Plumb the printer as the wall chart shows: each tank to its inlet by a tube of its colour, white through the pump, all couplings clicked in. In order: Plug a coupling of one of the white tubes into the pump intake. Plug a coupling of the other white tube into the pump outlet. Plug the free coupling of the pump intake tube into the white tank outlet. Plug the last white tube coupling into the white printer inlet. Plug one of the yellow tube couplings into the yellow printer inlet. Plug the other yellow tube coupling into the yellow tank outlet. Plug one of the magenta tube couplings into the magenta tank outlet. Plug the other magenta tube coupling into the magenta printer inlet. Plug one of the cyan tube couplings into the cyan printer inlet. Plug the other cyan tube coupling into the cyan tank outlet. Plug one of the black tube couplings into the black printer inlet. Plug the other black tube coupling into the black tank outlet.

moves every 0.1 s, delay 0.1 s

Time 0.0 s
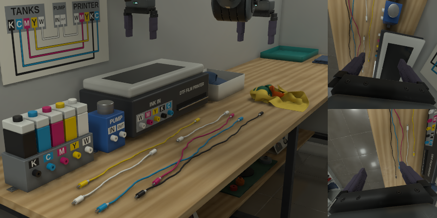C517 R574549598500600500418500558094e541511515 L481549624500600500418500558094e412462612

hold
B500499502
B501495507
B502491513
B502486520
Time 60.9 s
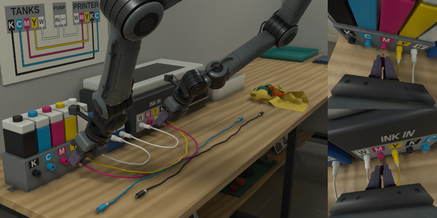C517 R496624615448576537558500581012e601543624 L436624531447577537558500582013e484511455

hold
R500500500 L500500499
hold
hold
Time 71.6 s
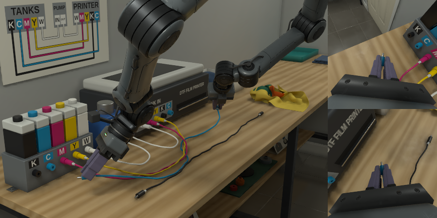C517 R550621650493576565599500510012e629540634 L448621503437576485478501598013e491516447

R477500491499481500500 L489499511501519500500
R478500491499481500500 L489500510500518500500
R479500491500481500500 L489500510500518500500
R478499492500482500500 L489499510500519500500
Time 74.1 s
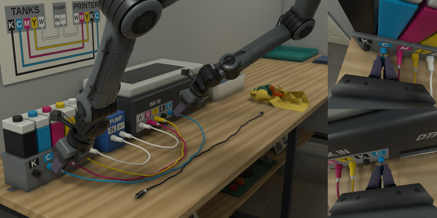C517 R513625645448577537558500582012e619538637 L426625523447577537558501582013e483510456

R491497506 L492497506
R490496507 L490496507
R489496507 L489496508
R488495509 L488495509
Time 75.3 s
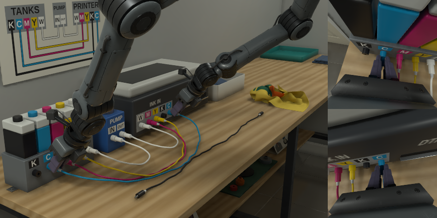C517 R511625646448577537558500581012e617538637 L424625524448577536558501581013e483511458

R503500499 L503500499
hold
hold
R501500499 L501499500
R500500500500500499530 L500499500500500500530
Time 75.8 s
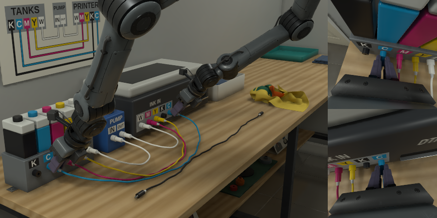C517 R511625646447576537558500581012e618539636 L424625524447577537558501582013e483511458

hold
R500500500500500500500
hold
hold
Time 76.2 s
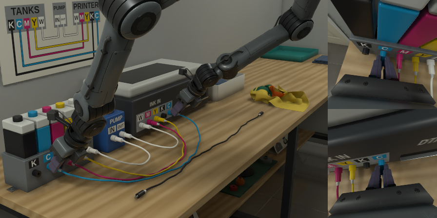C517 R511625646448577537558500581014e618539636 L424625524447577537558501582013e483511458

L500500500
hold
hold
R500498500 L501499499
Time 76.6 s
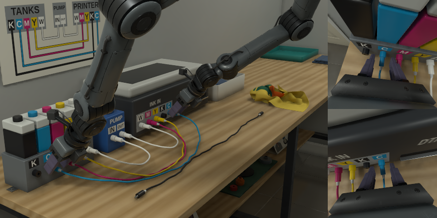C517 R511625646448577537558500581042e618539636 L424625524447576537558500582043e483511458

R502490498 L503491498
R507482497 L506482496500499500500
R516477499500505500500 L512476494500495500500
R525476503500510500500 L519476493500490500500
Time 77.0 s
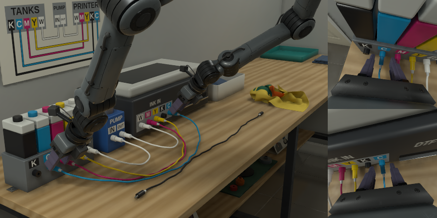C517 R512621645448577537558500581042e621537638 L425621523447576537557501582043e483508454

R531487508500514500500 L522486494500486500500
R533497513500517500500 L523498495500483500500
R535503514500519500500 L524503496500481500500
R535503514500519500500 L524503496500481500500
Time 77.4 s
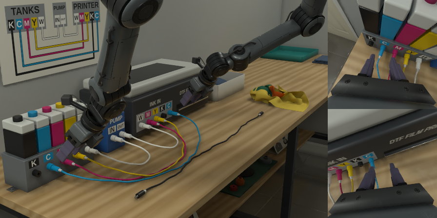C517 R525615648456577547573500568042e630535640 L434614520441576525540501592043e484505448

R535503514500519500500 L523503496500481500500
R535503514501519500500 L523503496500481500500
R535502513501519500500 L524503496500481500500
R535502513500519499500 L524502495500481500500
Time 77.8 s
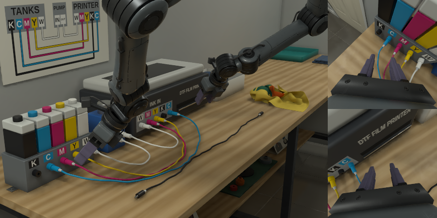C517 R541616655472576558590500544042e635535640 L445616518436577507511500599043e486510450

R536503513500519499500 L525502496500482500500
R535503513500518500500 L525503496500482500500
R535502513500518500500 L525503496500481500500
R536502513500519500500 L525503496500481500500
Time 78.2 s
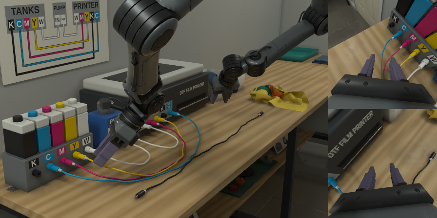C517 R559617661492577564599500513042e642534639 L458617516437577487479500598043e494522451

R536502512501519500500 L525503496499481500500
R536503511501519499500 L525502495499481500500
R535503512500519499500 L526502495500481500500
R534503511500519500500 L526503495500481500500
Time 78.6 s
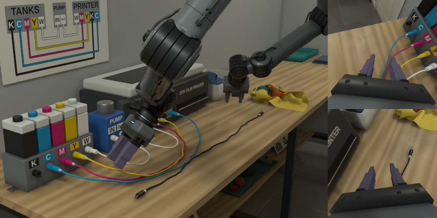C517 R573618666508576564599500487042e646534637 L467618514443577471454500589043e504532452

R535504510500518500500 L526508496500481500500
R535507511500518500500 L526512497500482500500
R533513511500517500500 L524515497499483501500
R529517509500516500500 L522516497499484501500
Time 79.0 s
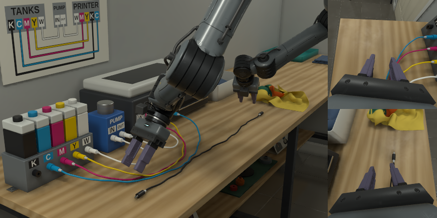C517 R589620670526577559591500459042e652536631 L479621512454577456430500572043e515541455

R522515506500512500500 L517513498500488500500
R515511504500508500500e497508489 L511508499500492500500
R507505502e497505494 L505504500500496500500
R501501500
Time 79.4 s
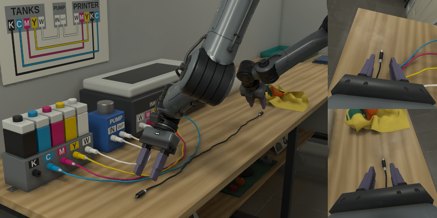C517 R600627673537577552581500442042e652541624 L487627511464576447417500556043e521546460

hold
hold
hold
hold
R503505504500500500484 L497505495500501500484
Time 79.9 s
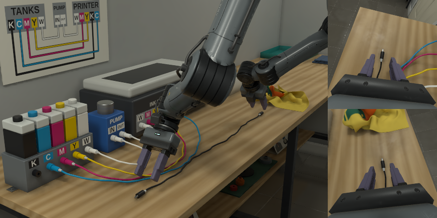C517 R600627673537577552582500442042e652541624 L487627511464576447417500556043e521546460

R505510509500499500500 L494510491500502500500
R507514510500498499500 L492514489500502500500
R508516511501497500500 L492516489500502500500
R505514508 L495513493
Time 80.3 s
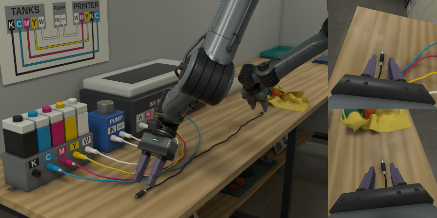C517 R602631676537577553582499443038e652542622 L485631508463576447419500558027e520545459

R503510502 L498510496
R500505501500500500500 L499506499
R500503501 L500503500
hold
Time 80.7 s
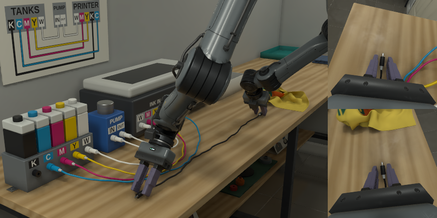C517 R603636679536576554583500445026e650544620 L483636506462576448419500559027e519545460

L500500500
R500500500500500500474 L500500500500501500474
L500500500
hold
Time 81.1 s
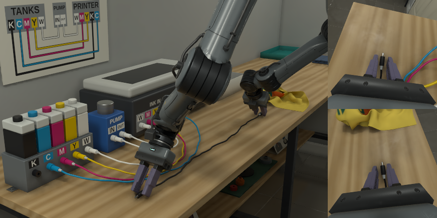C517 R603636679535576554583500445026e650544620 L484636506462576448420500560027e519545460

hold
hold
hold
hold
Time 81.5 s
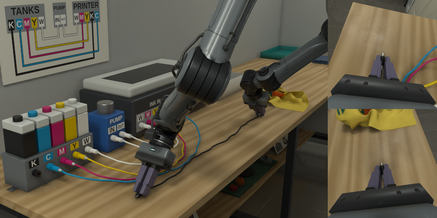C517 R603636679535576554583500445012e650544620 L484636506462576448420500560012e519545460

hold
R499491498 L501491502
R497480495 L502480504
R492470492500498500500 L501470506500502500500
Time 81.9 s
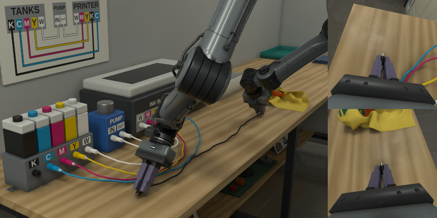C517 R603631678535576554583500445012e653542621 L484632507462577448420500560012e519544458

R486466489500495500500 L497465506500506500500
R476476486500490500500 L487475503500511500500
R467489482499484499500 L478488500500516500500
R464496481500482499500 L473496498500518500500
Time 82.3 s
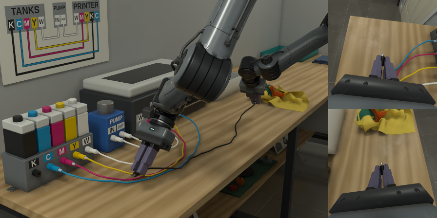C517 R593621671527576559591500459012e654536630 L479621508454577456431500572012e515540452

R464499482500482500500 L474499498500518500500
R465500483499482501500 L475500499500518500500
R464500482499482500500 L475500499500518500500
R464500481500482500500e482500507 L475500498500518500500
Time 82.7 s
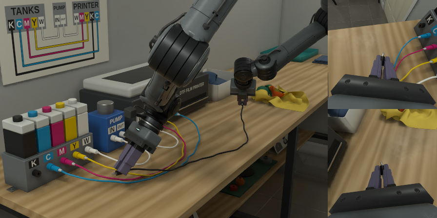C517 R577621663510576564599499486012e647535636 L468621508443576470454500589012e502530449

R464499481500482501500e483501505 L476499498500518500500
R464500481500482500500 L476499498500518499500
R464500482500481500500 L477500499501518499500
R464500481499481500500 L476500499501518500500
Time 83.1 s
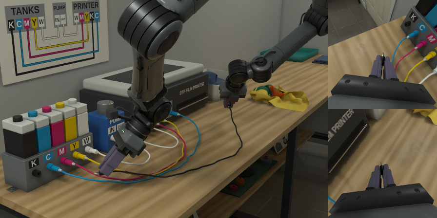C517 R562621656494576565599499510012e640535638 L458621507437577485477500597012e493519449

R465500480499482500500 L477500498500518500500
R465500480500482500500 L477499498500519500500
R465499481500482500500 L476499499500519500500
R465499480499482501500 L477499499500518500500
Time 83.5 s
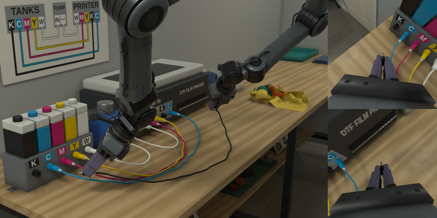C517 R546621648476576560592499538012e633535639 L448620507436577503505500600012e486509448

R465500480499482501500 L478499499500518500500
R465500479500482500500 L478500499500518500500
R465499479500481500500e487504496 L477499499501518500500
R465499480499481500500 L478499499501518500500
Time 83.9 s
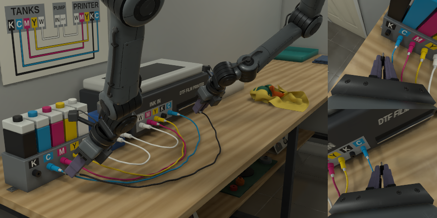C517 R528620638458576549576499565012e626537638 L436620506440576523536500593012e484503446

R466501481499482500500 L478501499500518500500
R465505488500485500500 L475505504500515500500
R466509496500489500500 L473509509500511499500
R474510504500494500500 L479511510500506499500
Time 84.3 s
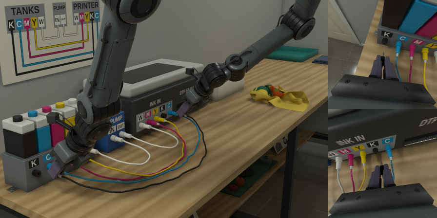C517 R513623632449577538559499581012e617538636 L425623508447577536556500583012e483504450

R484509507 L486509509500502500500
R494505505 L494506505
R499502502
hold
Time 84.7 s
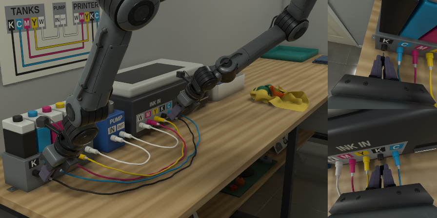C517 R508625634448577537558499582012e613539634 L421625511448577537558500582012e482507454

R500500499
hold
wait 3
R497500502 L497500502
R494499503 L494500504
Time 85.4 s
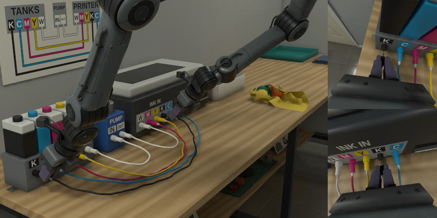C517 R508625634448577538558499581012e613539634 L421625511448577537558500582012e482507454

R493499504 L494499506
R495499504 L495499505
R495499503 L495500504
R493498504 L493499505
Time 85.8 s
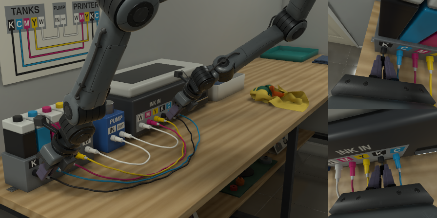C517 R506625636448577538558499581012e611539634 L419625512448577537558500582012e482507456

R491497505 L491498506
R490496506 L490497507
R489496507 L489496507
R487495508 L487495508
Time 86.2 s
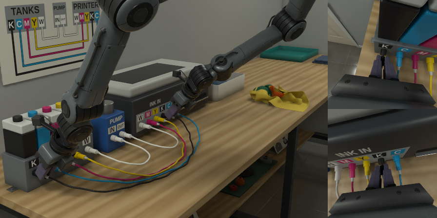C517 R505625636449578537558499581012e610539634 L418625513449578536558500582012e482507457

R485494509 L485494510
R484494510 L484494511
R484494510 L484493511
L486494509
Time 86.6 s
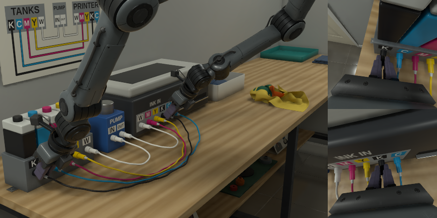C517 R504625637450579537558499582012e609539634 L417625514450579536558500582012e481507458

R491495505 L491495506
R495497502 L495497503
R499499500 L499498501
R502500498 L502499499
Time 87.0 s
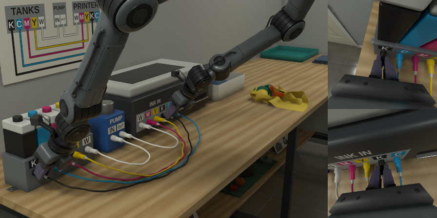C517 R504625637449578537558499581012e609539634 L417625514449578537558500582012e481508458

L502500498
R502500498
hold
hold
R501500499 L501500499
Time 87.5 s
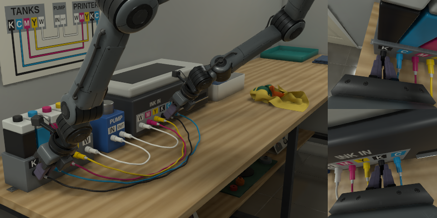C517 R504625637448577538558499581012e610539634 L417625514448577537558500582012e482508457

R500499499500500500530 L500499500500500500530
R499499500
hold
L500499500
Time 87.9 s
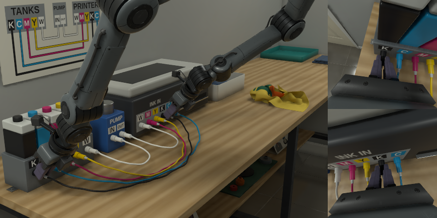C517 R504625637448577538558499581016e610539634 L417625514448577537558500582015e482508457

hold
R501501500
hold
hold
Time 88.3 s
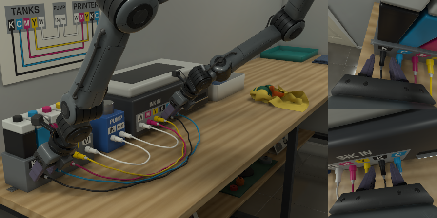C517 R504625637448577538558500581042e610539634 L417625514448577537558500582042e482508457

R501499499 L500499500
R503491498 L502492498
R505482496500500500507 L505482496500500500507
R511473494 L510473491
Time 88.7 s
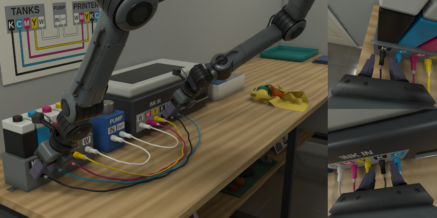C517 R505621636448577538558499581042e612538636 L418621513448577537558500582042e482505454

R518466490500500500527 L515466486500500500527
R528465488 L522465478e508468463
R534467486500500500540 L525467473500501500537
R535471486500500500529 L526471472
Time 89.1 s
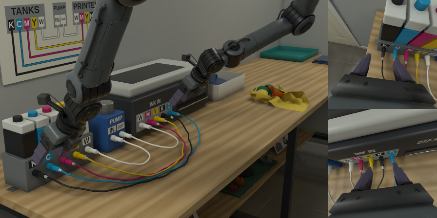C517 R517606631448577538558500581072e624533643 L427606504447577537558500582078e485491437

R532474487500500500522 L524475475500500500516
R524481490e519491507 L517481481
R516488494e512494504 L511487488
R508494497 L506494494
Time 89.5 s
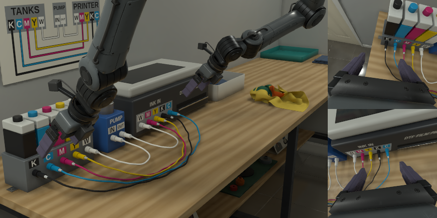C517 R527597626448577537558500581094e632529646 L434597495447576537558500582094e491485427

L502499498
hold
hold
hold
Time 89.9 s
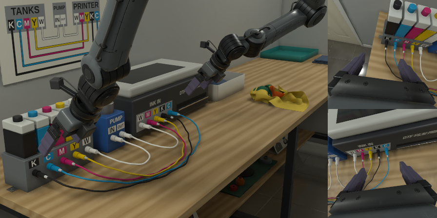C517 R528596626448577538558500581094e633528647 L435596494447576537558500582094e493483426

hold
hold
hold
hold
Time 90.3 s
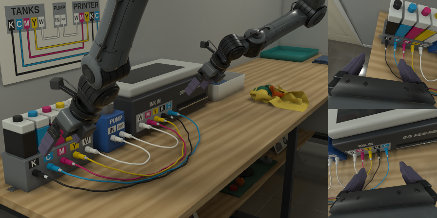C517 R528596626448577538558500581094e633528647 L435596494447577537558500582094e493483426

hold
hold
hold
hold
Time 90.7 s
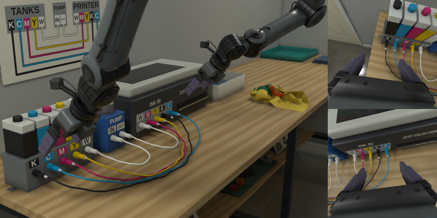C517 R528596626448577538558500581094e633528647 L435596494447577537558500582094e493483426

done
